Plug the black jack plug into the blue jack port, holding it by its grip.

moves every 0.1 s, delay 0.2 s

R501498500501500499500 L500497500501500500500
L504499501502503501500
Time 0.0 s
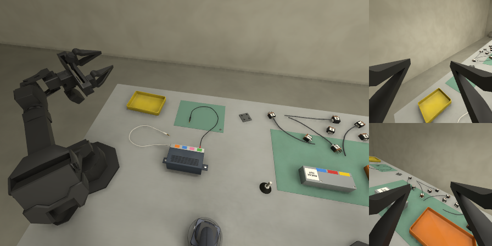C552 R670613294470507595590471531066 L440584382574508567562530428066

L510503502502508504494
L520512504504516509500
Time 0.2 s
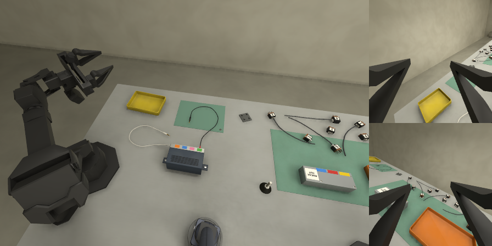C552 R670613294470507595590470531066 L440584382574508567562531428066

L531522506505524514490
L541530506507533519500
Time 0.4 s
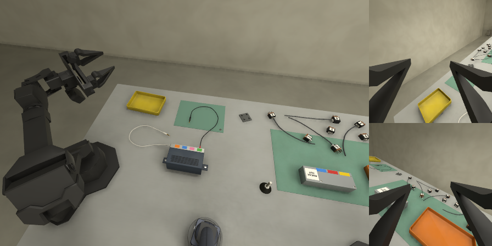C552 R670613294470507595590470531066 L443586382578510562556534424060

L550536506508539522495
L554541506508543524500
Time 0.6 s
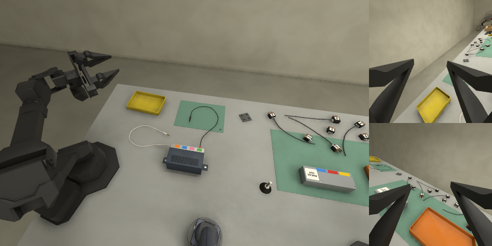C552 R670613294470507595590470531066 L448591383585516550540542418055

L556544506509545525495
L556546506509546526500
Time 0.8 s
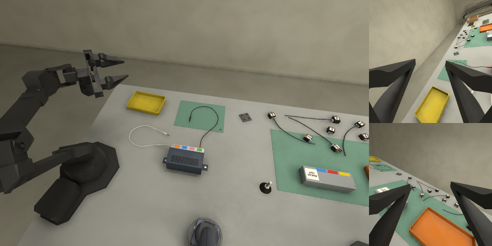C552 R670613294470507595590470531066 L456597383592526530515548414050

L556547506510546526495
L555547505510546526500
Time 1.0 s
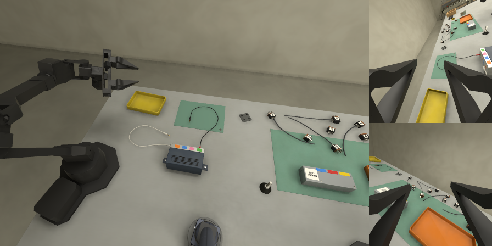C552 R670613294470507595590470531066 L464605384592538509487552416045

L554547504510546525495
L553547504510546525500
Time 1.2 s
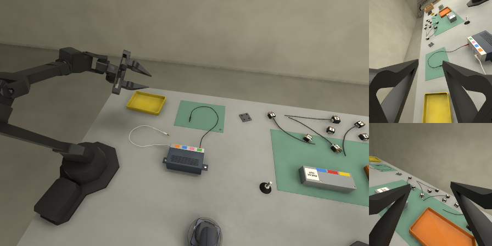C552 R670613294470507595590470531066 L473612385585551488459552425040

L552548504510546525495
L550549503510546526500
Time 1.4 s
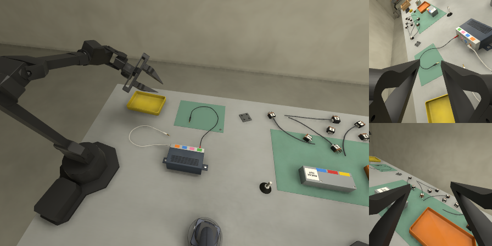C552 R670613294470507595590470531066 L480620386572563472435547440035

L548550503510546526500
L545549503510545525500
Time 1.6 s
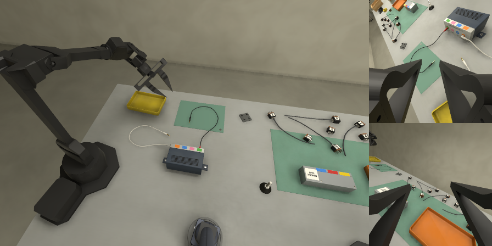C552 R670613294470507595590470531066 L488628386554574459417539460030

L541547503510543523500
L536542503509537520500
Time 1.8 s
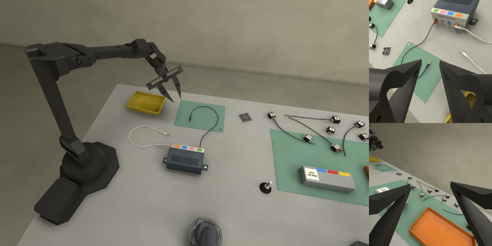C552 R670613294470507595590470531066 L495636387532582452405527484030

L530537502507530515500
L525529501505520510500
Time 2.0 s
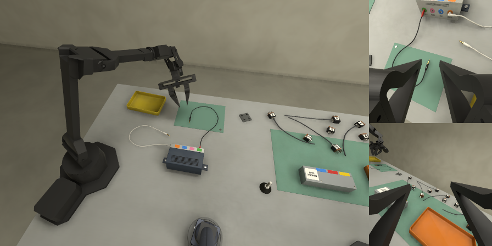C552 R670613294470507595590470531066 L500644387511587451401516506030

L520521501
L514512501
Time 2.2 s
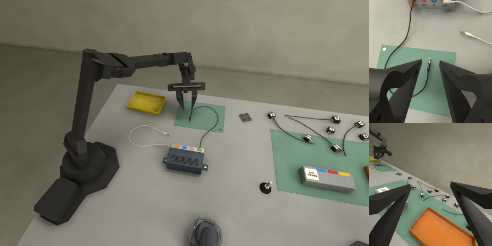C552 R670613294470507595590470531066 L504650387498588453402508519030

hold
L506499502
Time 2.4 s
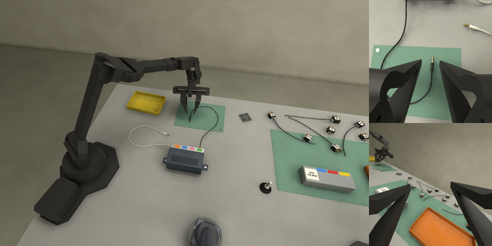C552 R670613294470507595590470531066 L506653387494588453403506523030

L505496502501500498500
hold
